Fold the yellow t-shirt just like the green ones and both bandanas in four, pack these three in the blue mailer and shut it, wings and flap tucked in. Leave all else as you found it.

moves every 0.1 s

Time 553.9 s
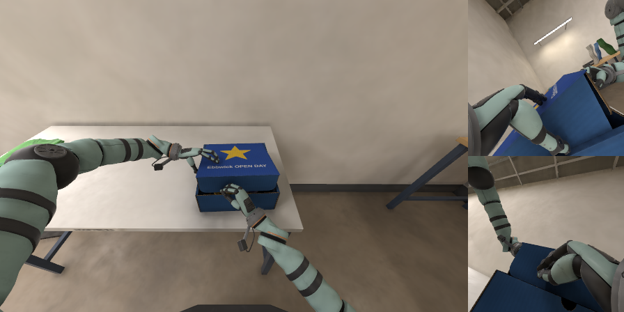C542 R495611333424534556495412546000t512537604i518545605m503542604e576627243 L478607358561576479421558478079t512506604i518415606m503415605e415552305 E500535

R501503499 L502502498500502507500t501504499
L502501498500501505500t500501500
R500499499 L502500498500501503500t500497501i500500499
Li500501499
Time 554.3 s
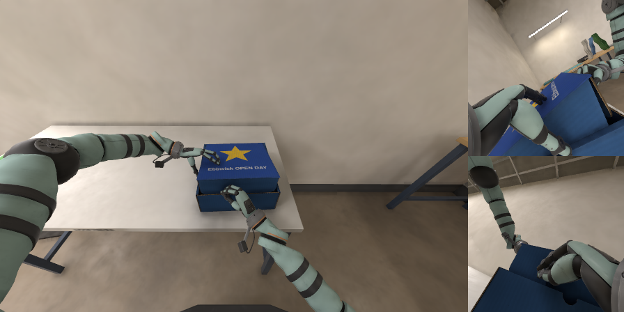C542 R495612332425534556495412547000t512537604i518545605m503541604e576627242 L478608358553581477416550480081t513509603i518415606m503414605e417549305 E500535

Li500500499m500502501
Li500500499
Li500499499
R500498498 L499499499501501502500i500499498
R501497495 L498499499503501503500i500497497
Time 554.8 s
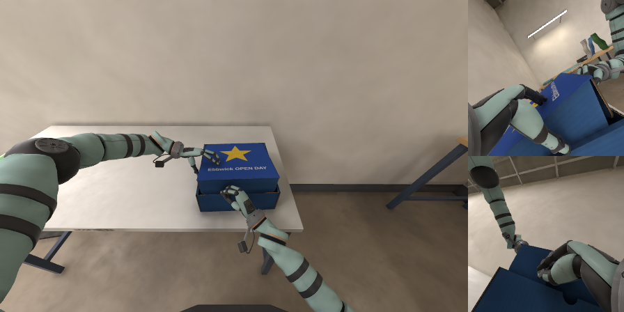C542 R495612332425534556495412547000t512537604i518545605m503541604e576627242 L478608358553582478415549481080t513507604i518415606m503414605e417549305 E500535

R501497493 L496498499504501503500i500497497
R502497492 L494497498505501504500
R504496491500500499500t500502499 L492498498505501505500i500500501
R506495492 L491499498503501504500i500502502m500503500
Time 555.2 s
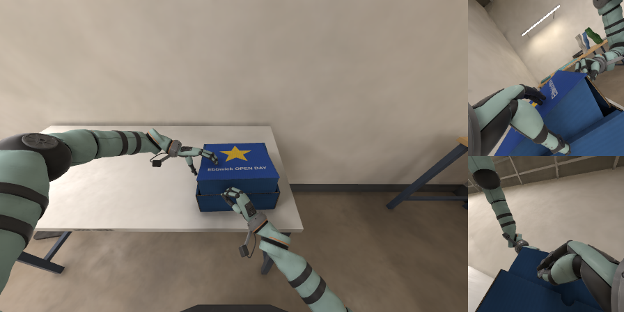C542 R496611329425535556494412547000t512537604i518545605m503542605e578628239 L475607358548586483412546485081t513507604i518413603m503413605e415546304 E500535

R507493494499500499500 L492501498503501504500i500502502
R508493495 L494503498503501504500
R509493496499500499500 L497503498503500502500m501504501e501497500
R509492496 L499504497504500501500i500502501
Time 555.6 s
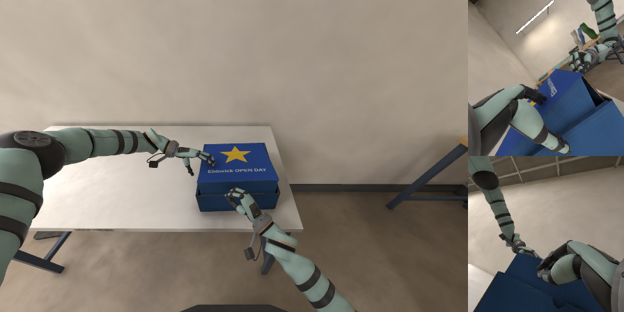C542 R499609327425536556493413548000t512537604i518544605m503542605e582627238 L472609357544589486410542488081t513507604i518413605m503414605e414544303 E500535

R509492497499500499500 L500506497504500501500
R509492498499500498500 L500508497504500501500
R509492498 L500508498505500501500m500503500
R509492498499500499500 L500508498505500501500
